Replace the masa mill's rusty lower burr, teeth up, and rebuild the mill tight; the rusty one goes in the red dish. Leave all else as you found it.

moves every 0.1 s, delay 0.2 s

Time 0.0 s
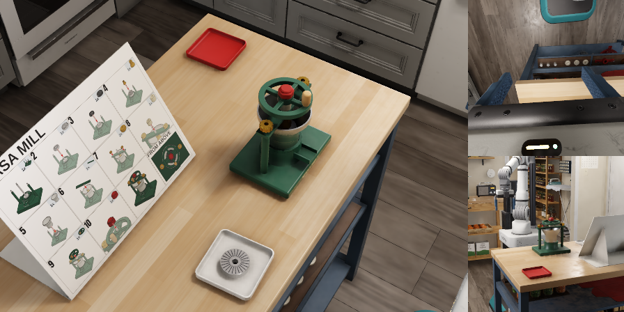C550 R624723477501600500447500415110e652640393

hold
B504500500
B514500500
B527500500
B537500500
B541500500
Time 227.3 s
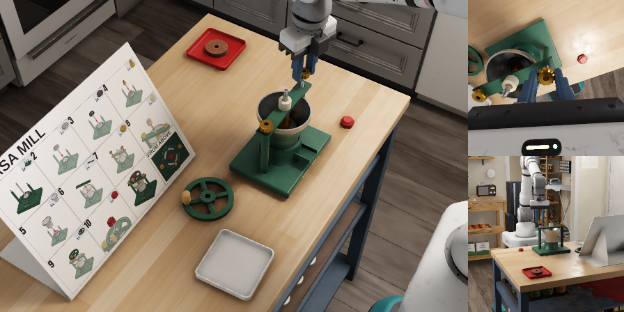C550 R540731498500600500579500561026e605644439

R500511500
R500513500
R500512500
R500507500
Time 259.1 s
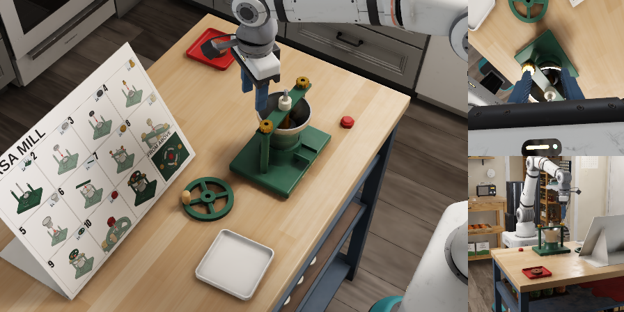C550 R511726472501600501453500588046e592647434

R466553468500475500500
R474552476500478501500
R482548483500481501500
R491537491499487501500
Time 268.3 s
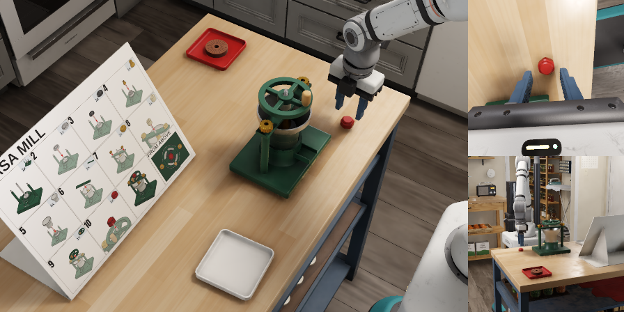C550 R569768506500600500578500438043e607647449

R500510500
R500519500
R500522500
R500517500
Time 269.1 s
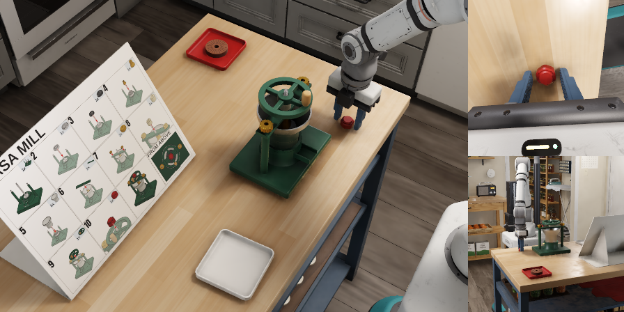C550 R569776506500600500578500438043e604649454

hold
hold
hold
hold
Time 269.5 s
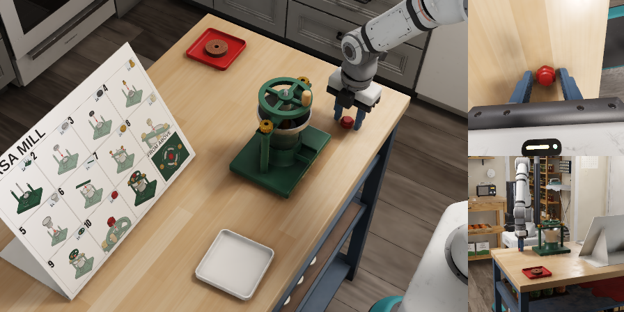C550 R569776506500600500578500438037e604649454

hold
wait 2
R500495500
R499488499500498500500
R499470499501490500500
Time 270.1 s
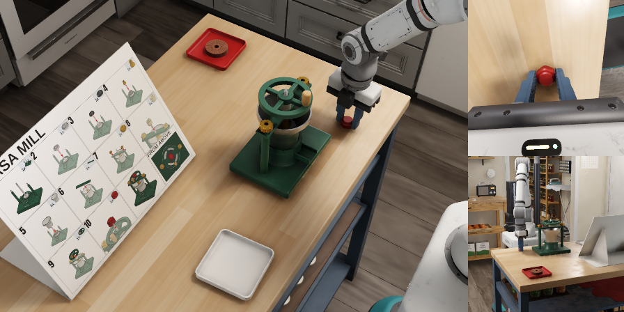C550 R569776506500600500578500438030e604649454

R498453499501480500500
R496438497500472500500
R493432495499468500500
R488431493500467500500
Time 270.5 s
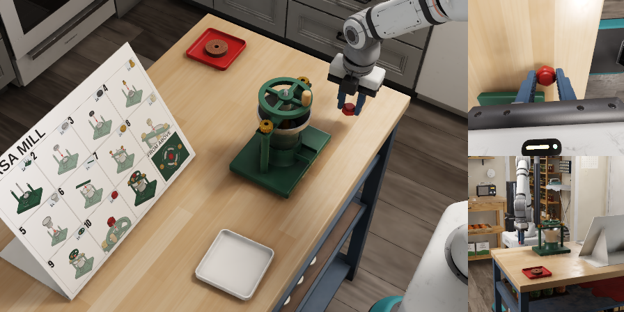C550 R569762506500600501589501454030e608646447

R483432490500467500500
R476435485500467499500
R468440481499467499500
R459450475499467500500
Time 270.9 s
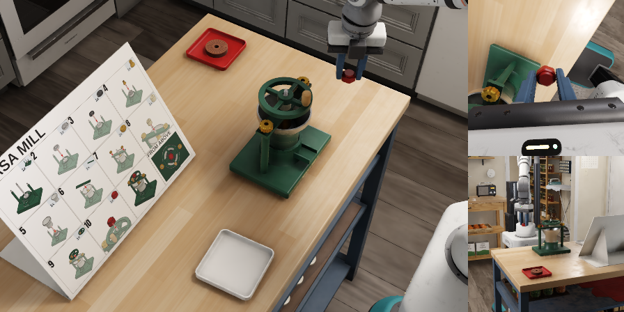C550 R563734502500600501600500499030e615642435

R451461471499467500500
R446478468500468500500
R446494468500470500500
R456509473499474501500
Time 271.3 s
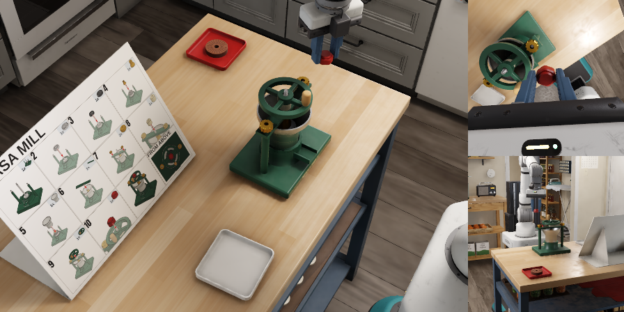C550 R546714492501600501589499545030e614641431

R468518481499480501500
R483522490499489501500
R494520497
R500511500
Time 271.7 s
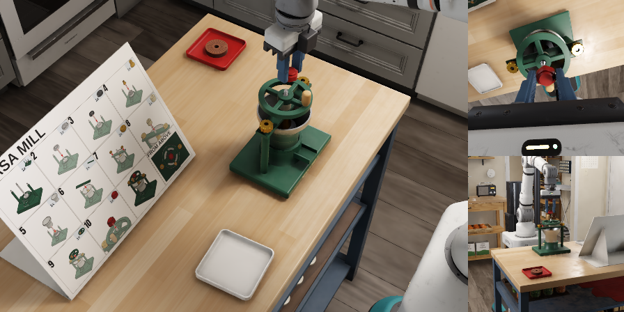C550 R530718483500600500569500572030e606643433

R500503500
hold
hold
R501506500
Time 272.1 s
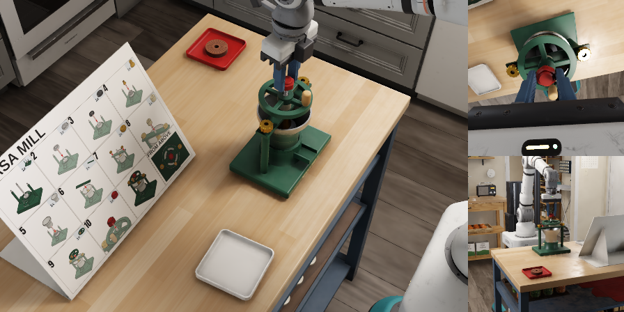C550 R529722483500600500569500573030e605643433

R501511500
R500513500
R500510500
R500507500
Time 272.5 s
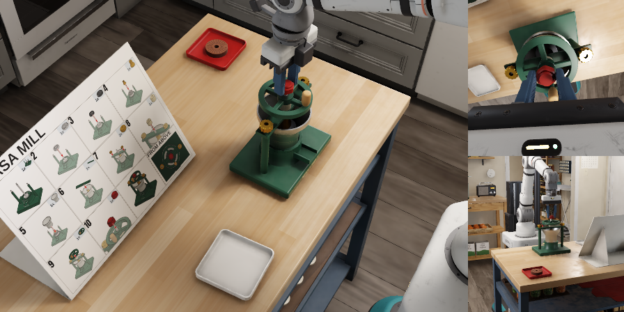C550 R529725483500600500569500573030e604644434

hold
hold
R499502500500523500500
R499502500500546500500
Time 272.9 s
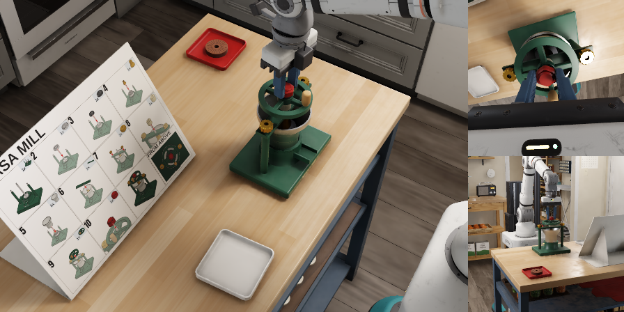C550 R529727483500600500569500573030e604644434

R499502500500557500500
R499502499500558500500
R499502499499559500500
R498502499499559500500
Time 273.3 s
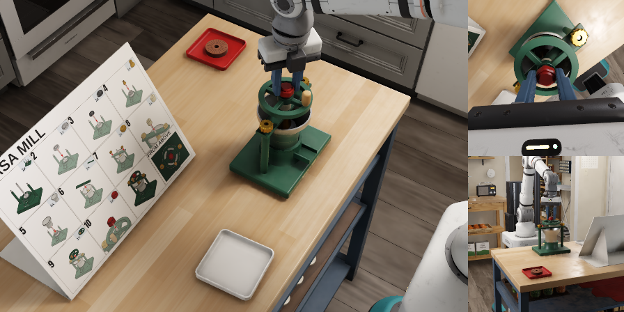C550 R530727483500600500598500520030e604644434

R498502499499559500500
R498502499499559500500
R498502499499559500500
R498502499499559500500
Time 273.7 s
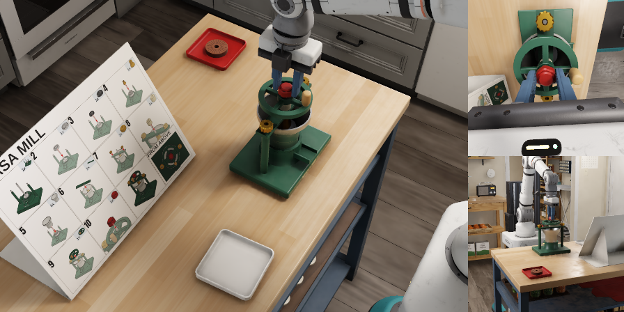C550 R530727483500600501581500441030e604644434

R498502500499559500500
R497502500499559501500
R497502500499559501500
R497502500499559501500
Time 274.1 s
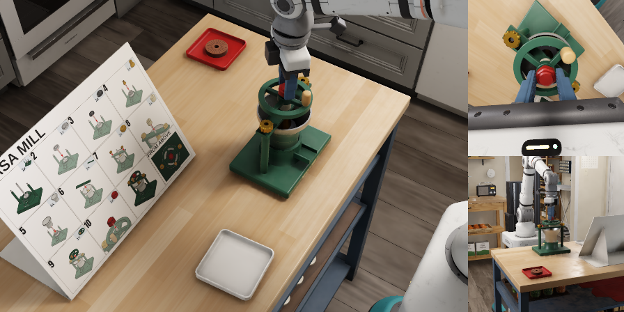C550 R530727483501600501510501401030e604644434

R497502500499559501500
R497502501499559501500
R497502501499559501500
R498502501499559501500
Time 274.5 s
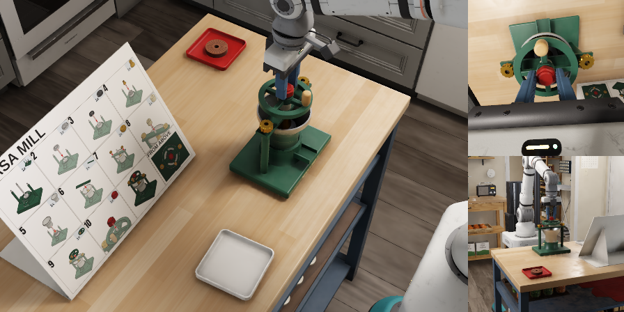C550 R530727483501600501433501425030e604644434

R498502501499559501500
R498502501500559501500
R498502501500559501500
R498502501500559501500
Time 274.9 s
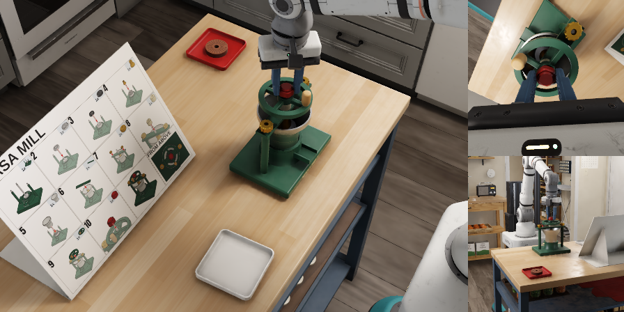C550 R530727482501600500400501499030e604644434

R499502501500559501500
R499502501500559501500
R499502501500559501500
R499502501500559501500
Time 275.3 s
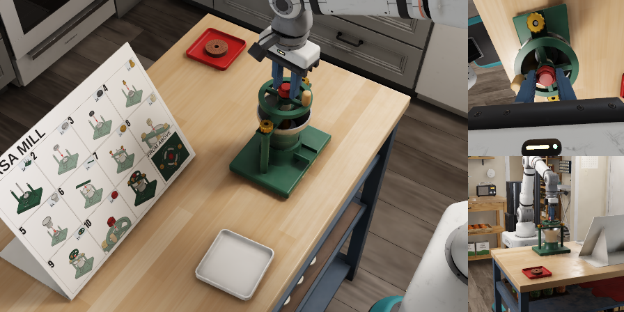C550 R529727483501600500432501573030e603644434

R499502501500559501500
R499502500500556500500
R499502500500541500500
R499502500500525500510
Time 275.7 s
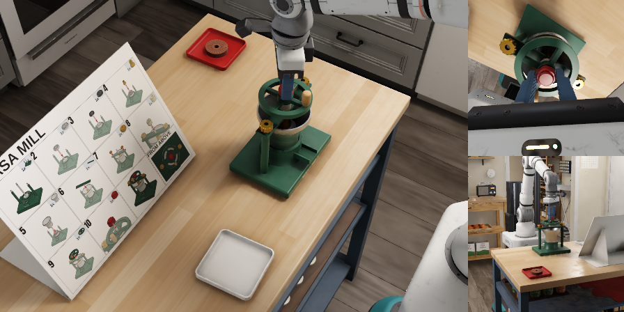C550 R529727483500600500508500600030e604644434

R499502500500512500509
hold
hold
R501500500500496500500
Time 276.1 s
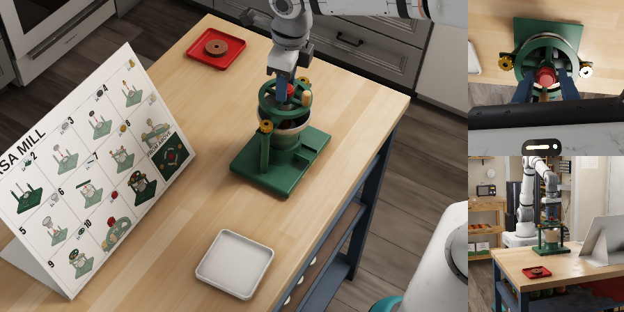C550 R529728483500600500539500592040e603644434

R500500500500477500500
R500499500500456500500
R500499500501444500500
R500499500501441501500
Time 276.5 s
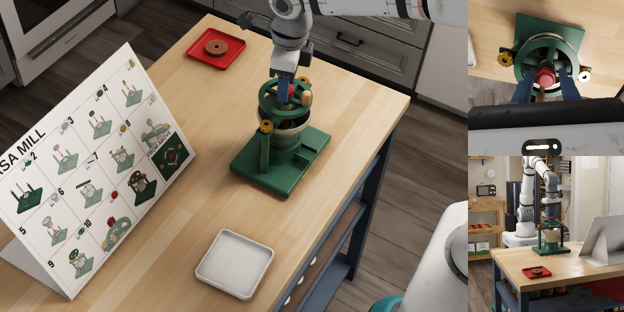C550 R529728483500600500519500598039e603644434

R500500500500441500500
R501500500500442500500
R500500500500442500500
R500499500500441500500
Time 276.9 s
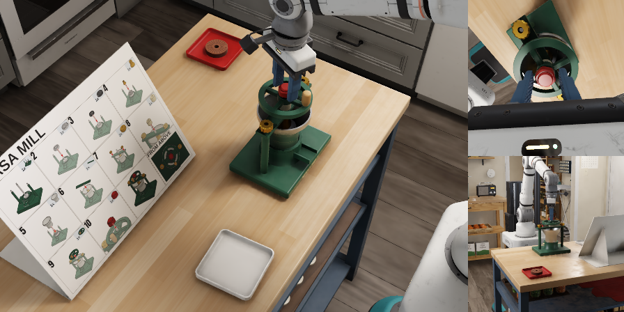C550 R529727483500600500440500580039e604644434

R500499500500441500500
R500500500500442500500
R501500500501442500500
R501500500501441500500
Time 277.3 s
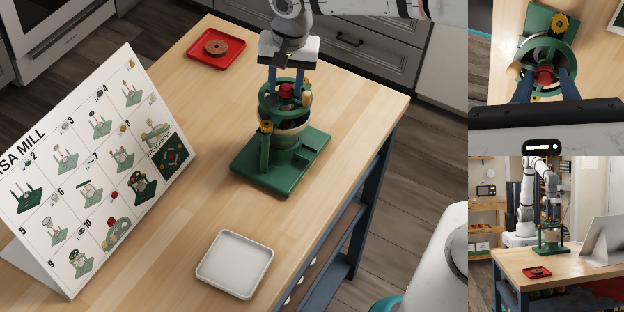C550 R529727483500600500400500509039e604644434

R500499499500441500500
R500499500500442500500
R500500500500442500500
R500500500501442500500
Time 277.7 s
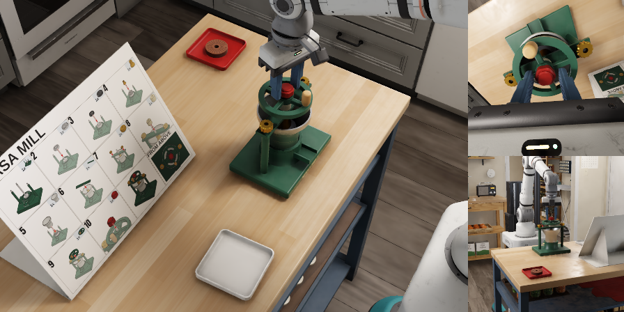C550 R529727483500600500427500432039e604644434

R500499500501441500500
R500499500500441500500
R500500500500442500500
R500500500500442500500
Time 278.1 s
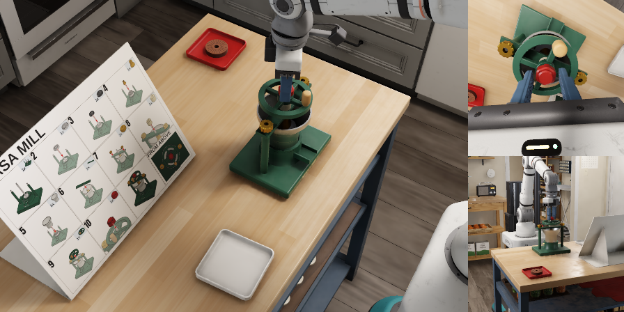C550 R529727483500600500502500400039e604644434

R501500500501441500500
R501499500501441500500
R500500500501442500500
R500499500500446500500
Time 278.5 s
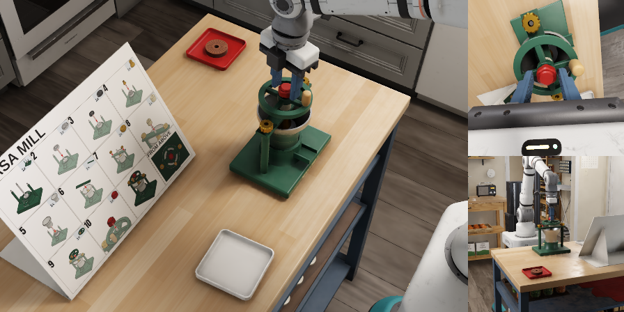C550 R529727483500600500575500434039e604644434

R500500500500465500500
R500500500500486500500
hold
R500500500500500500479
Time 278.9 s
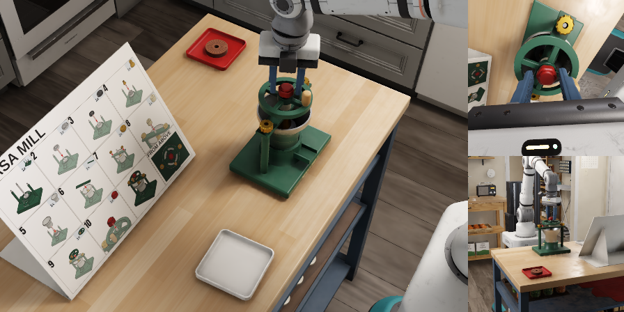C550 R529727483500600500600500490039e604644434

hold
hold
hold
hold
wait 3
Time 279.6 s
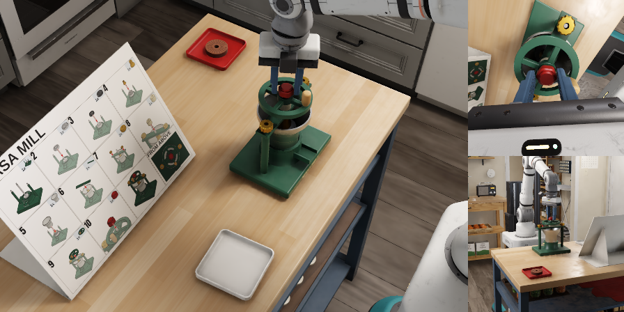C550 R530727483500600500600500491031e604644434

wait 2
R499499500500523500500
R499499500500545500500
R499499500500557501500
R499499500500558501500
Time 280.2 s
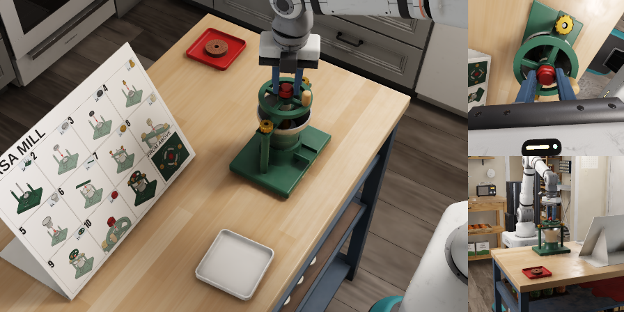C550 R530727483501600500598500480030e604644434

R499499500499558500500
R499499500500557500500
R499499500500558500500
R499499500499558501500
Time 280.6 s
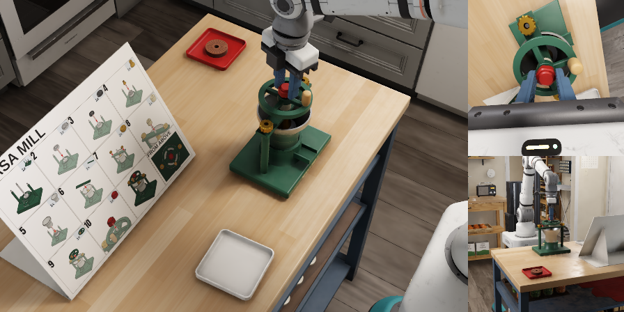C550 R530727483500600500553500415030e604644434

R499499500500558501500
R499499500500558500500
R499499500499557500500
R499499500499557501500
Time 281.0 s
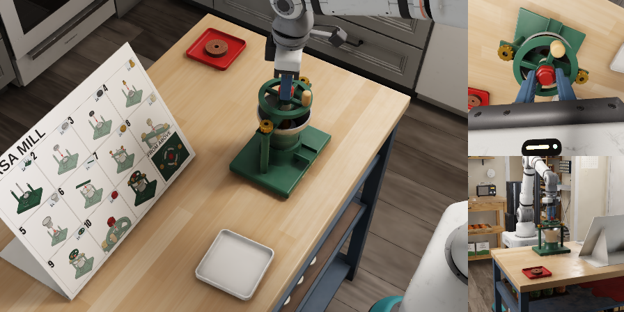C550 R530727483500600501474501403030e604644434

R499499500500558501500
R499499500500558501500
R499499500500557501500
R499499500500557501500
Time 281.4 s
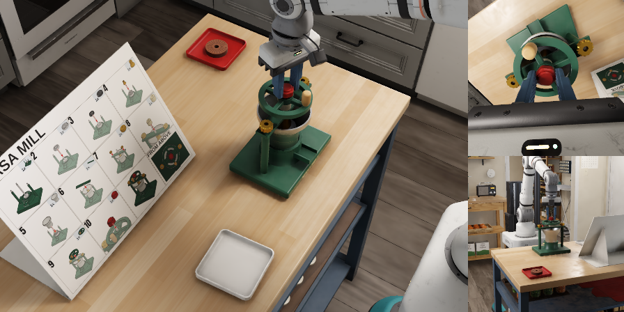C550 R530727483501600500412501453030e604644434

R499499500500557501500
R499499500500558501500
R499499500500558501500
R499499500500557501500
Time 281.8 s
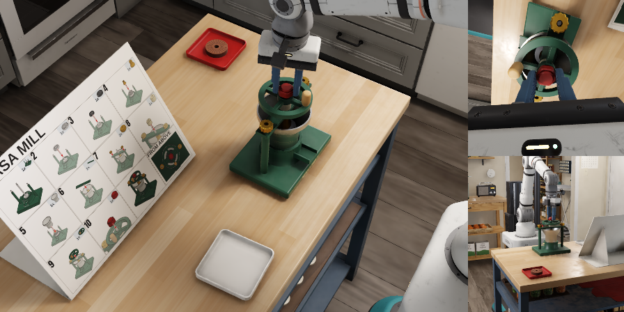C550 R530727483501600500405501532030e604644434

R499499500500557501500
R499499500500557501500
R499499500500558501500
R499499500500555501500
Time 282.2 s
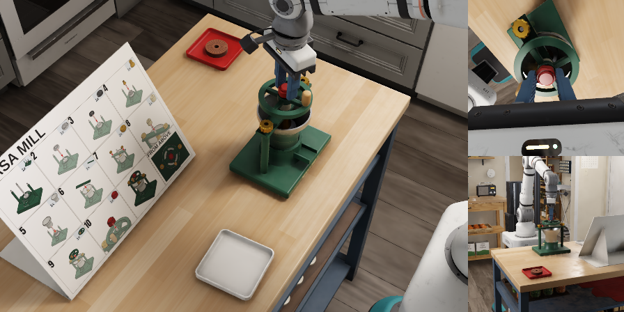C550 R530727483501600500459500591030e604644434

R499499500500540501500
R499499500500524501510
R499499500500511501500
hold
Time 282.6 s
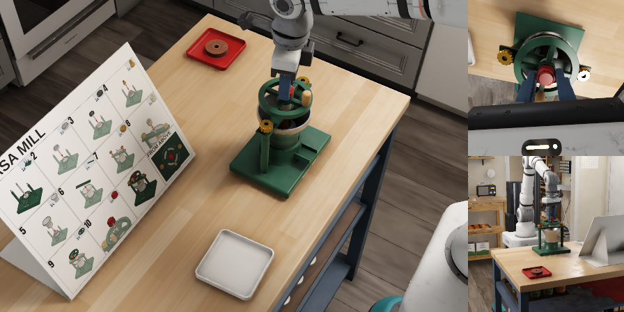C550 R530727483501600500530500595030e604644434

hold
R501500500500496500500
R501500500500476500500
R500500500500455500500
